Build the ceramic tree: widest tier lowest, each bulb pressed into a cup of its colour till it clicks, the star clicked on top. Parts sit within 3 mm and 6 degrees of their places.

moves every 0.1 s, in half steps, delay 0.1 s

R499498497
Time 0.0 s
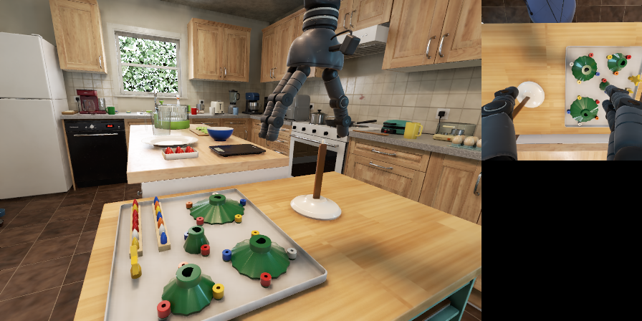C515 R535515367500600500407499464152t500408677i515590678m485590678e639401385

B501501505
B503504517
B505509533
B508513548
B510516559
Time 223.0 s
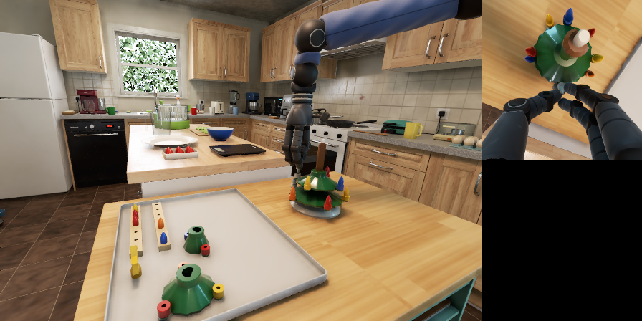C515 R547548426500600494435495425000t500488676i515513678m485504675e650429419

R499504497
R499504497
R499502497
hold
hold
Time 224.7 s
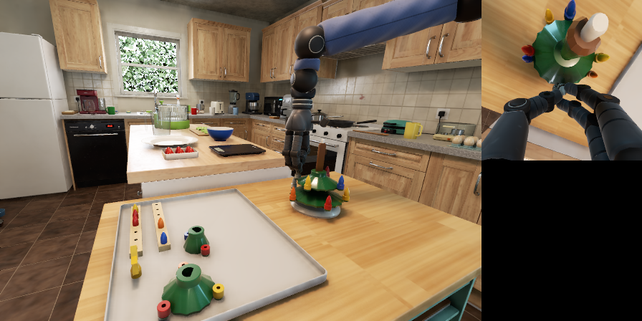C515 R547552426500600493435495425000t500490674i515513677m485501674e649431419

R503520497t500513494i500485495m500495497
R502512494t500504498i500494499m500498499
R500504494t500499500i500500501m500501500
R498498495t500498500i500502500m500502500
R498492495t500497500i500503500m500503500
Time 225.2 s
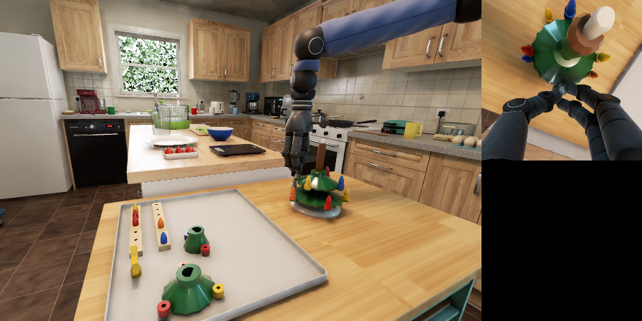C515 R547552426500600493435494425000t500488675i515515678m485502674e649432419

Rt500496500i500504500m500505500
R500492496t500492501i500506500m500513502
Ri500504500m500513503
R501496496t500496501i500501500m500511503
Rt500498501m500507502
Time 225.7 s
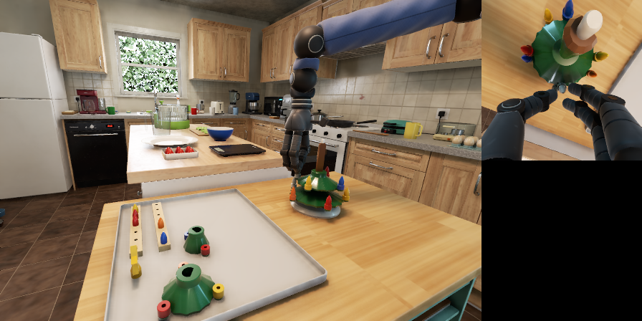C515 R546551426500600493435495425015t500480675i515521678m485515677e649431419

hold
hold
R499486497
R498474495t500495500i500505500m500506500
R494454489t500489500i500511500m500512500
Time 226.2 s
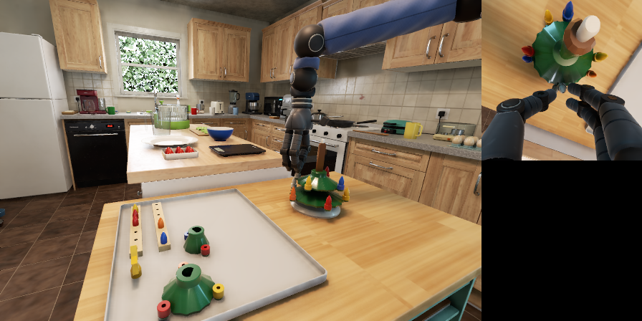C515 R546549426500600493435495425019t500478676i515520678m485520678e650430419

R486444475500496500500e490472492
R465462448500490500500e466474493
R447492421503484499500e445486498
R439506410503482499500e432496499
R439506408500482500500e428498498
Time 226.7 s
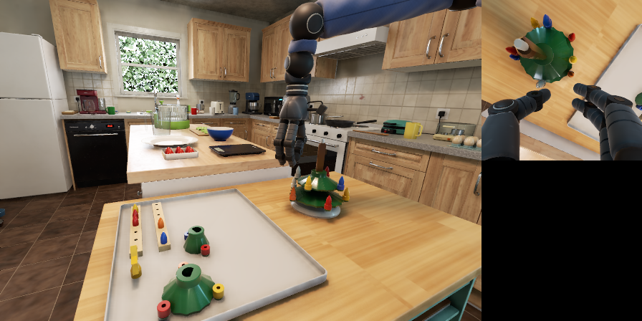C515 R536543411500600495442496418040t500468676i515530678m485531678e639424417

R439506408500480500500e431496497
R441506409502480501500e425498494
R440506406502482501500e422500491
R437504407501482503500e421502489
R439506408499482502500e418498483
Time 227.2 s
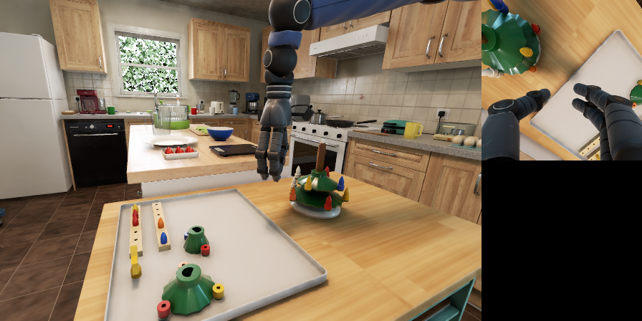C515 R520545387501600497458497409040t500468676i515531678m485531678e618422414

R440506410500482500500
R439506408502480501500
R439506408501480503500
R439506408501482503500e415502471
R439506408501482503500e412500466
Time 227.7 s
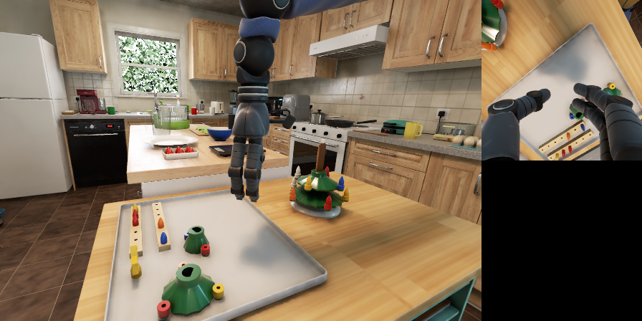C515 R504548362501600498474499403040t500468676i515531678m485531678e593421407

R439506408501482503500e410504461
R441506409500482500500e415508460
R442506411500482500500e419508460
R445508416501482503500e422508457
R454508431501486503500e437506463
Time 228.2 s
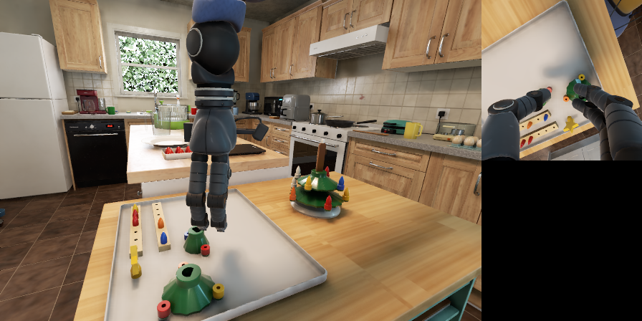C515 R488550339501600500491500400040t500468676i515531678m485531678e569421395

R466508444501490503500
R475508458499492502500
R482512469499494502500
R491518486
R496522494
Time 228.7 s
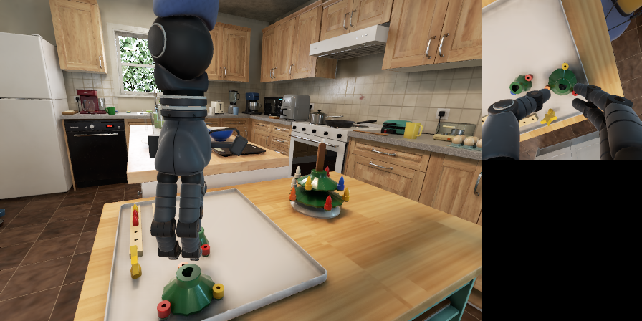C515 R481554329500600500498500400040t500468676i515531678m485531678e560424389

R499518497
R501512496
hold
hold
hold
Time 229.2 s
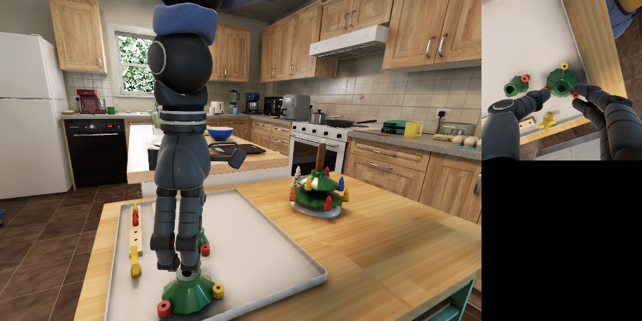C515 R481557329500600500498500400040t500468676i515531678m485531678e559426390

R499498497
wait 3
R501506498
R501516498
R498528499
R498536499
R499536497e489524500
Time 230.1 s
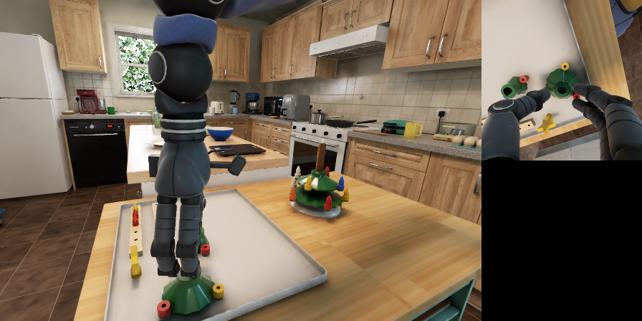C515 R481562329500600500498500400040t500468676i515531678m485531678e558431390

R501528498t500503500i500496500m500497500
R501520498t500504500i500495500m500496500
R501516498t500504500
Rt500504500i500495500m500496500
R501502496t500499500i500501500m500496500
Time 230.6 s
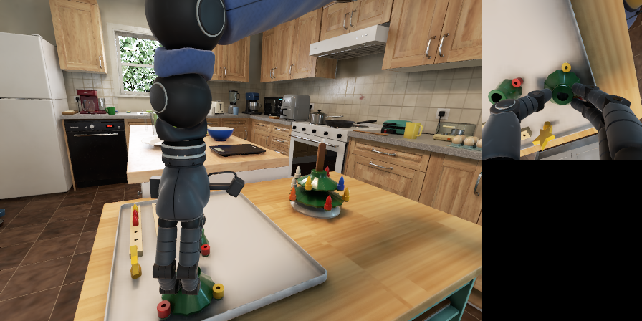C515 R481569329500600500498500400033t500471676i515527678m485528678e556434390

Rt500503499i500498499m500498499
Rt500511497i500492498m500494498
Rt500515495i500489497m500492497
R499498497
Rt500513496m500491498
Ri500489497
hold
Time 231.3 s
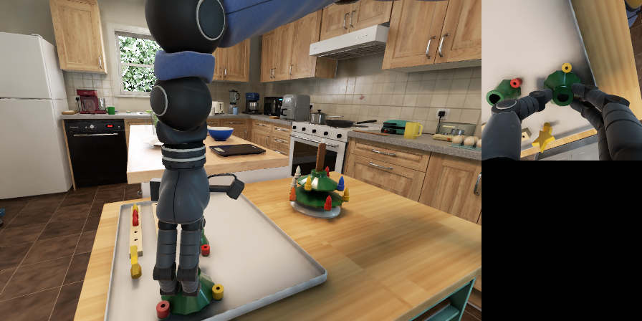C515 R481569329500600500498500400030t500473676i515526678m485526677e556434390

R501490498
R501478498
R499458497
R503442499
R518426515500508500500t500513496m500489497e535454509
R536420533501518498500t500515495i500487496m500488496e558450522
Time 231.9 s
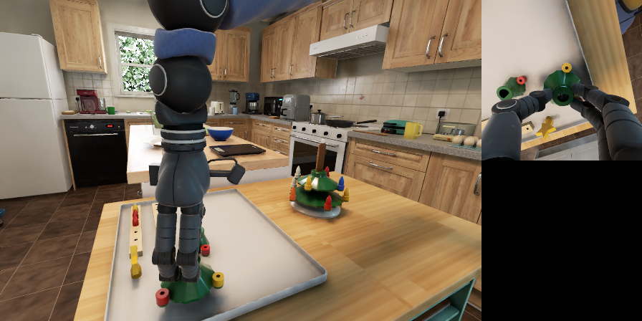C515 R482559330499600500497500400030t500473676i515526678m485526678e561426391

R553426553500528500500t500517494i500486496m500487496e578460537
R565440564500536500500t500518493i500485495m500486495e590474545
R569446572501538498500m500486496e594478545
R569450572501538498500e596482541
R568448569501538498500e601482539
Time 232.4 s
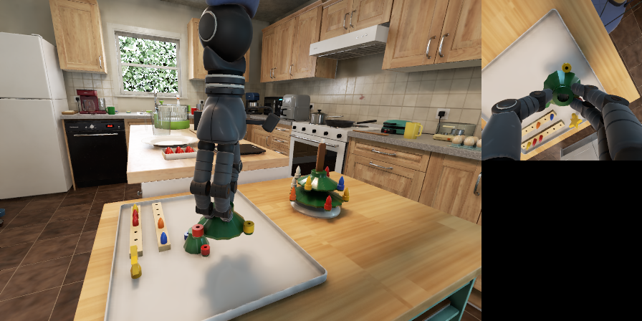C515 R497542347499600500468500405029t500474676i515526678m485526678e586418402

R570448568501538498500e601482533
R569448570501538498500e602462518
R569448570501538498500e600450507
R569446572501538498500e602460507
R569448570501538498500e602482514
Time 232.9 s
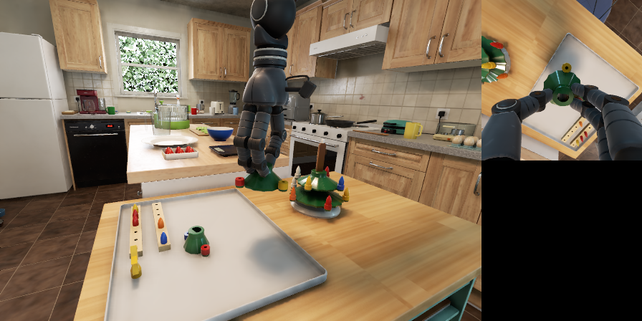C515 R516529366499600500437500422029t500474676i515526678m485526678e614408407

R569448570501538498500e602492514
R571448571501538498500e599494510
R569450570501538498500e597496505
R569452570501538498500e592494499
R571458572501538498500e589478487
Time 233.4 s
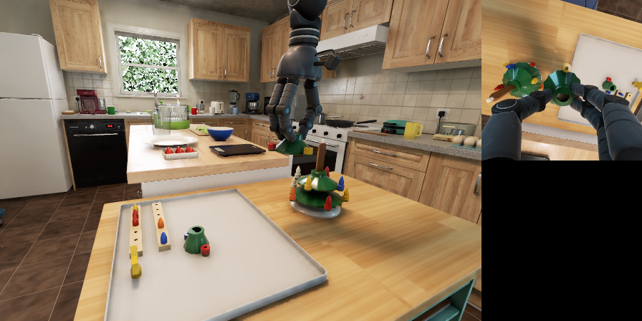C515 R535516386499600499414499450029t500474676i515526678m485526678e642406409

R572468573501538498500e584482488
R571482571503538499500e578488487
R568494567503534499500e568490486
R554498555501526498500e555498491
R541500539501518498500e539512500
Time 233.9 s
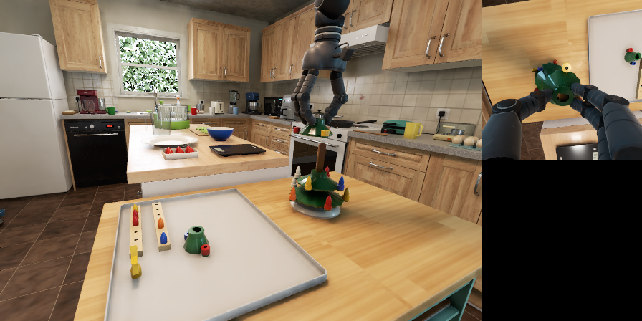C515 R554511406499600500402499481029t500474676i515526678m485526678e662402406

R529502526e526514504
R521502519503502499500e520512504
R513502511e512510502
R509504505e507510503
hold
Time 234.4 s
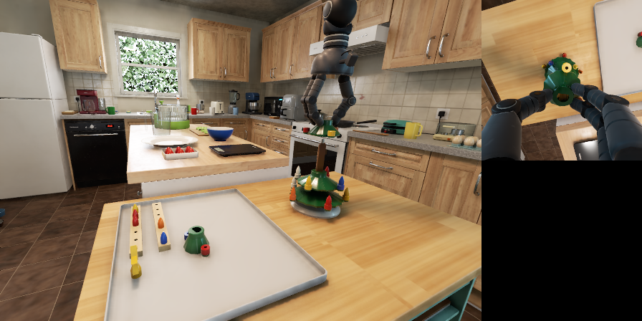C515 R561513413500600500401500487029t500474676i515526678m485526678e667404406

R501498498
hold
hold
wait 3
R500504496501500503500
R498512495
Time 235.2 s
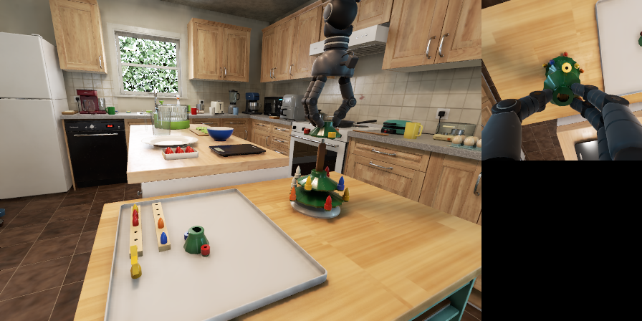C515 R561514413499600500401499487029t500474676i515526678m485526678e668405406

R498520495501500503500
R499524497502500501500
R501526498
R500526496
R500526496e499514508
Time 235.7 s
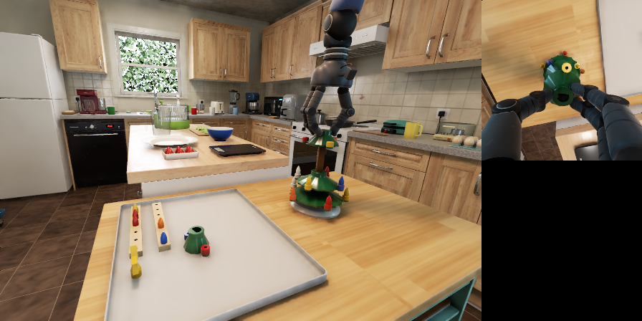C515 R561521413499600501401499487029t500474676i515526678m485526678e667409409

R500530496e497516507
R500538496e494522510
R499544497e497528514
R499546497e497528514
R500546496e497530514
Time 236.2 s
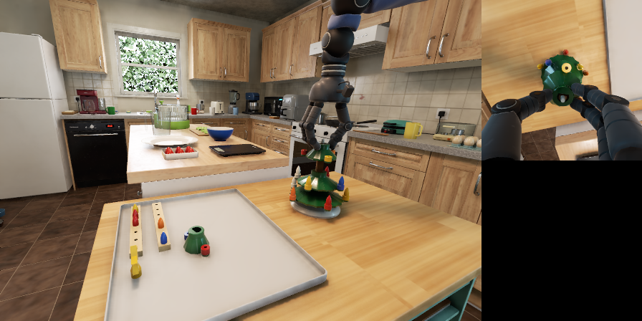C515 R561533413499600501401499487029t500474676i515525678m485526678e665413411

R500534496e498522510
R500524496e500516506
R500516496
R500512496
R500506496
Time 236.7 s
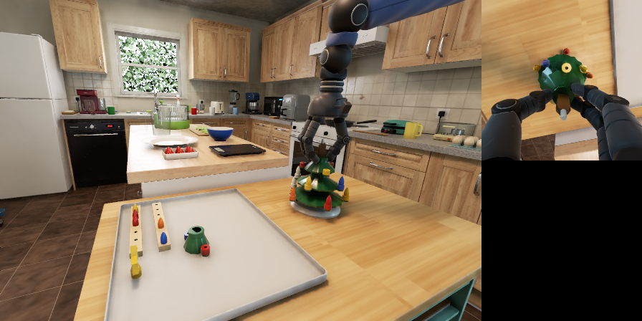C515 R561540413499600501401499487029t500474676i515525678m485526678e664417412

Rt500513496i500489497m500489497
Rt500505499i500496499m500496499
Rt500499500i500501500m500501500
Rt500498500i500502500m500503500
Rt500497500i500504500m500504500
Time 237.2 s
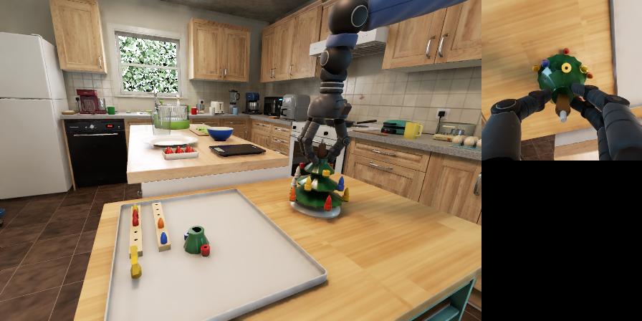C515 R561540413498600501401499487033t500471676i515527678m485527678e664417413

Rt500497500i500504500m500504500
Rt500495500i500505500m500504500
Rt500497500m500503500
Rt500498500m500502500
hold
hold
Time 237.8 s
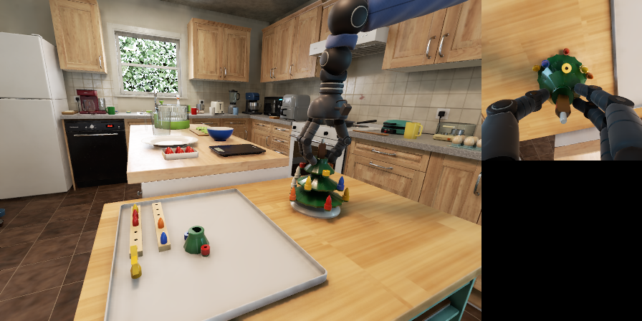C515 R561541413499600501401499487044t500466676i515532678m485532678e664417413

hold
R499486497
R499472497
R500448496
R498428495t500503500i500497500m500496500e512470485
R488418482500502500500t500511500i500489500m500489500e500460483
